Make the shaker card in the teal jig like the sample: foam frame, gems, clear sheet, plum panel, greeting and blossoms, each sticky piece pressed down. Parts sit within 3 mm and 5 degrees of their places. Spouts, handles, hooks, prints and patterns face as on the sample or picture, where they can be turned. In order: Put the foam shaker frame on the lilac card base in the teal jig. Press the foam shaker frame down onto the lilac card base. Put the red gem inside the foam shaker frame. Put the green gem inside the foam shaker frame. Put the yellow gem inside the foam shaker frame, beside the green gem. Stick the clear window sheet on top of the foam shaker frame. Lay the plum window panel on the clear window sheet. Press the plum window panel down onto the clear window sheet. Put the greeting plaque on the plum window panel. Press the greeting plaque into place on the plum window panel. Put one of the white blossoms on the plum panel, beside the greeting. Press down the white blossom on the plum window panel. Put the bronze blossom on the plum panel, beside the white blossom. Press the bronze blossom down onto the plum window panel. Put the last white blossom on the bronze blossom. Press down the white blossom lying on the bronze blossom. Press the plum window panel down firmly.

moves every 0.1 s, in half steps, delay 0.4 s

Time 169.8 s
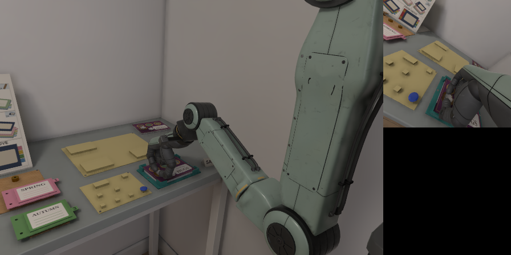C522 R484611430494600497438498579006t522537628i524572630m508552583r487549573e553580341

Ri500502500m500500507r500499507
Rt500502501i500501500
Rt500502500i500498499m500500505r500500504
Rt500505499i501495498m500501498r500501497
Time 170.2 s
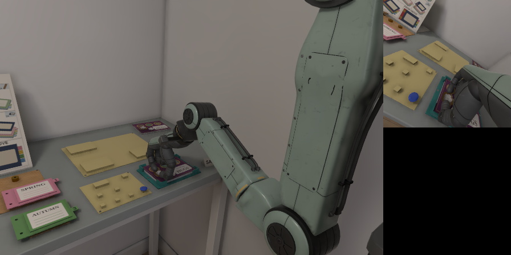C522 R484611430494600497438498579014t522532628i523577631m508552583r487549573e553580341

Rt500505498i501494498m500500497r500500496
R500492500t500501504i499499504r500499498
R500482500t500489515i497513515m500499501r500499502
R501478498500498500500t499477520i496523518m500500503r500500504
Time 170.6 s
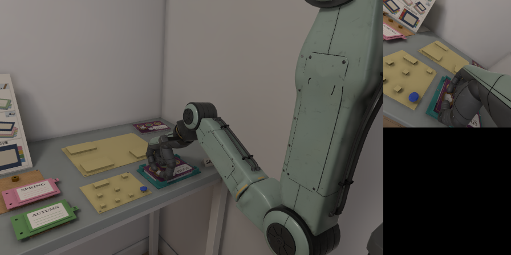C522 R484611430494600497438499579011t522534628i524575630m508552588r487549578e553580341

R505480497500496497500t498477515i497522513
R509484492500494497500t499485507i499513506
R513488487500492497500t501490502i500508502
R520492482501490496500t498489501i500504501
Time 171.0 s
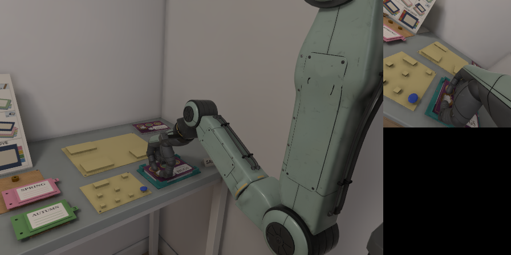C522 R484608430494600497438498578024t522526642i521586644m508552588r487548578e553580342

R522492482504486495500t497495500
R521496481501486496500t497500500
R520498482501486496500
R517498485501488496500
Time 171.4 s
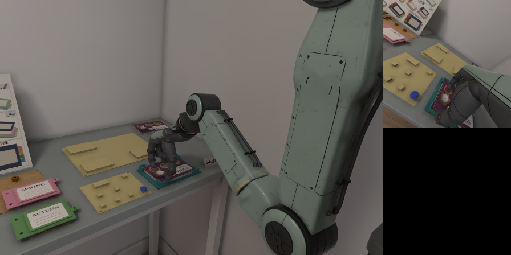C522 R487605428496600497434500575047t522511649i520601650m508552589r487549580e553580341

R517500485501490496500
R513502490500492497500
R508504494500494497500
R503506497
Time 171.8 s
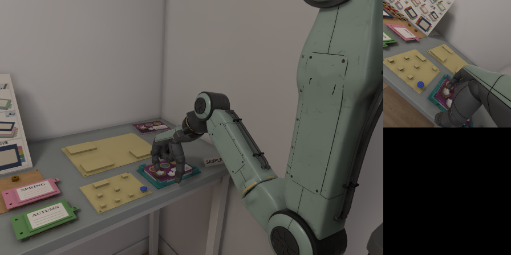C522 R491604424500600499426501567048t519510649i520602650m508552589r487549580e555579338

R501508498
R500508500
R500508500
R500508500
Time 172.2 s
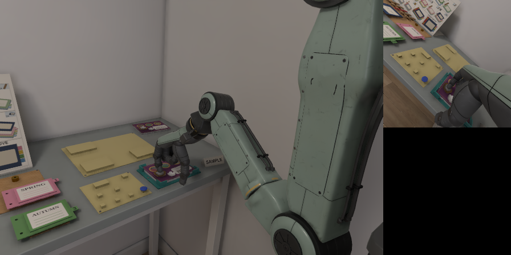C522 R493605422502600499423502564048t519510649i520602650m508552589r487549580e555579336

R500508500
hold
hold
hold
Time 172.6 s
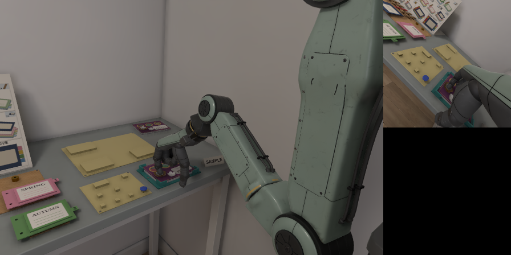C522 R493606422501600499423502564048t519510649i520602650m508552589r487549580e556579336

R501510498
hold
R503510500
R502512501
Ri499500501
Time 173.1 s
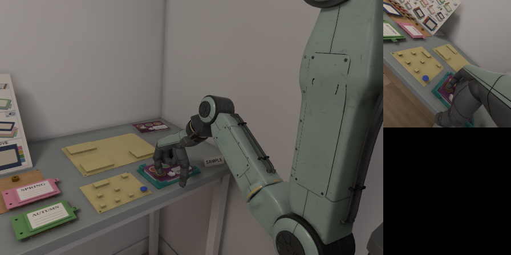C522 R493607422501600500423501564048t519510649i520601650m508552589r487549580e556579335

Ri499501501
hold
hold
R502498501
R505486504495504496500
